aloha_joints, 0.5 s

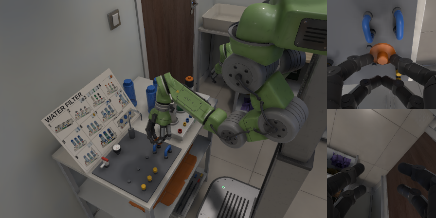R joints 40 -33 45 86 145 95 81, 344 -458 26, 17 -30 -94, 86 50 0, 47, tips 19 -32 147, 18 32 146, -18 32 147, -18 -32 147. L joints -12 -45 77 73 28 -133 46, 396 216 122, 6 34 -94, -99 17 -1, 22, tips 19 19 147, 18 -19 147, -18 -5 146, -18 7 146. Torso joints 786. Base. Camera -12 793 912, 40 -64 -66, -87 -49 -5
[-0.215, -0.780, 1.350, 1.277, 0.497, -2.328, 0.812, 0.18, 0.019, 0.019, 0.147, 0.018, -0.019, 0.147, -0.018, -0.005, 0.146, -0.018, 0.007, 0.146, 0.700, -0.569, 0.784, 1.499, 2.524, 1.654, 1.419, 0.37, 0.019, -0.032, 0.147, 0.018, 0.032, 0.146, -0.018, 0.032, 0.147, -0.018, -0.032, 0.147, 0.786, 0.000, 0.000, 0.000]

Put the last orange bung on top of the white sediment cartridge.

[-0.471, -0.681, 1.544, 1.099, 0.629, -2.528, 0.878, 0.06, 0.019, 0.006, 0.142, 0.018, 0.000, 0.140, -0.018, 0.010, 0.139, -0.018, -0.007, 0.139, 0.700, -0.569, 0.784, 1.499, 2.525, 1.653, 1.418, 0.37, 0.019, -0.032, 0.147, 0.018, 0.032, 0.146, -0.018, 0.032, 0.147, -0.018, -0.033, 0.147, 0.786, 0.000, 0.000, 0.000]
